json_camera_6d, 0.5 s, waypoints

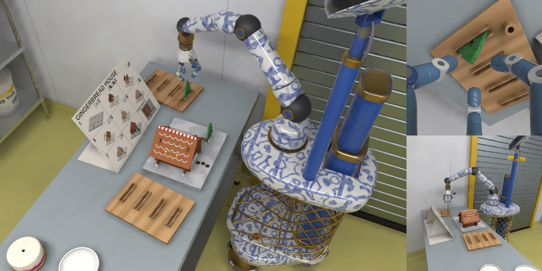R -77 -280 1807, -2 67 74, -100 -8 5, 44, tips 0 -30 146, 26 15 146, -26 15 147. Base. Camera 1313, 3 -67 -74
{"arm": {"position": [-0.077, -0.280, 1.807], "rotation": [-0.088, 0.736, -0.671, -0.996, -0.076, 0.047], "gripper": 0.044, "thumb": [0.000, -0.030, 0.146], "index": [0.026, 0.015, 0.146], "middle": [-0.026, 0.015, 0.147]}, "base": [0.000, 0.000, 0.000]}

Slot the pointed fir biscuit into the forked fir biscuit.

{"arm": {"position": [-0.077, -0.253, 1.836], "rotation": [-0.088, 0.737, -0.670, -0.996, -0.077, 0.047], "gripper": 0.031, "thumb": [0.000, -0.023, 0.146], "index": [0.019, 0.012, 0.146], "middle": [-0.019, 0.011, 0.147]}, "base": [0.000, 0.000, 0.000]}
